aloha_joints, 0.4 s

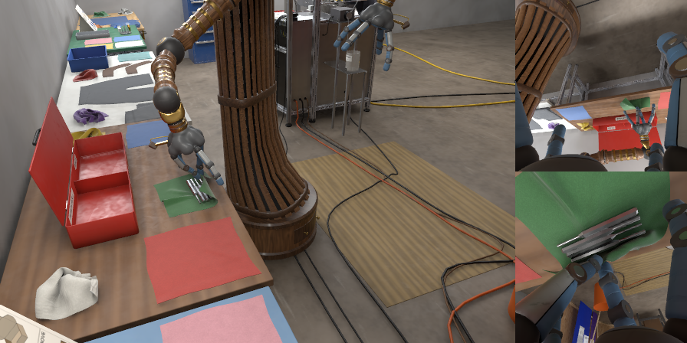R joints -54 -56 92 80 70 -88 -122, 206 -834 932, 16 19 -97, 23 95 22, 0, tips 0 -10 183, 116 0 177, 2 4 181, -116 0 177. L joints -1 84 -82 79 101 -89 -111, 561 -263 1240, -29 -18 -94, 94 -22 -25, 195, tips 0 110 179, 146 0 157, 0 -110 179, -146 0 157. Torso joints 532. Base. Camera 984 -1693 1599, -46 73 -51, 86 51 -3
[-0.020, 1.458, -1.428, 1.387, 1.755, -1.549, -1.935, 1.00, 0.000, 0.110, 0.179, 0.146, 0.000, 0.157, 0.000, -0.110, 0.179, -0.146, 0.000, 0.157, -0.943, -0.972, 1.614, 1.395, 1.220, -1.528, -2.136, 0.00, 0.000, -0.010, 0.183, 0.116, 0.000, 0.177, 0.002, 0.004, 0.181, -0.116, 0.000, 0.177, 0.532, 0.000, 0.000, 0.000]

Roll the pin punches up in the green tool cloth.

[-0.020, 1.458, -1.428, 1.386, 1.755, -1.549, -1.935, 1.00, 0.000, 0.110, 0.179, 0.146, 0.000, 0.158, 0.000, -0.110, 0.179, -0.146, 0.000, 0.157, -0.984, -0.984, 1.653, 1.239, 1.346, -1.531, -2.455, 0.00, 0.000, 0.014, 0.170, 0.116, 0.000, 0.176, 0.000, -0.022, 0.166, -0.116, 0.000, 0.177, 0.532, 0.000, 0.000, 0.000]
